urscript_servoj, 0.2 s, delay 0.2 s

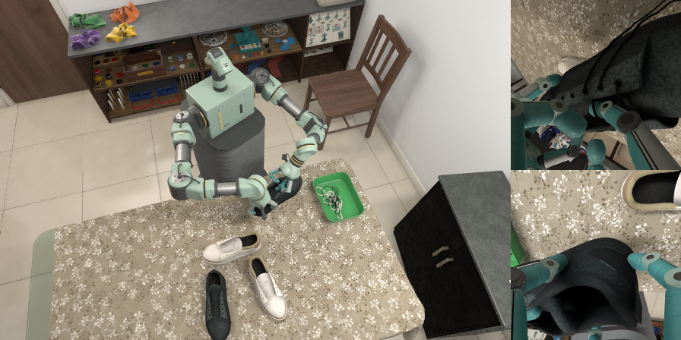R joints 105 38 -100 94 -99 97 -9, 517 -162 243, -5 19 -98, -83 -55 -7, 87, tips 0 -45 146, 42 25 146, -53 29 146. L joints 70 15 -49 95 119 -108 17, 508 -62 264, -1 -62 -79, -3 79 -62, 10, tips 0 -1 146, 16 -10 109, -17 -9 108. Torso joints 338. Base. Camera 994 -568 1564, -41 32 -85, 64 77 -1
servoj([1.8300, 0.6580, -1.7520, 1.6405, -1.7338, 1.6843, -0.1550]) # right
rq_move(98) # right
set_thumb([0.000, -0.045, 0.146]) # right
set_index([0.042, 0.025, 0.146]) # right
set_middle([-0.053, 0.029, 0.146]) # right
servoj([1.2192, 0.2593, -0.8615, 1.6551, 2.0735, -1.8904, 0.2929]) # left
rq_move(238) # left
set_thumb([0.000, -0.001, 0.146]) # left
set_index([0.016, -0.010, 0.109]) # left
set_middle([-0.017, -0.009, 0.108]) # left
set_torso([0.338])
set_base([0.000, 0.000, 0.0000])

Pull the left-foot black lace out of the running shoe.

servoj([1.8280, 0.6614, -1.7481, 1.6396, -1.7290, 1.6820, -0.1580]) # right
rq_move(125) # right
set_thumb([-0.001, -0.022, 0.140]) # right
set_index([0.017, 0.012, 0.140]) # right
set_middle([-0.016, 0.006, 0.138]) # right
servoj([0.9389, 0.2574, -0.5840, 1.7297, 1.9855, -1.6815, 0.0322]) # left
set_thumb([0.000, 0.000, 0.146]) # left
set_base([0.000, 0.000, 0.0002])
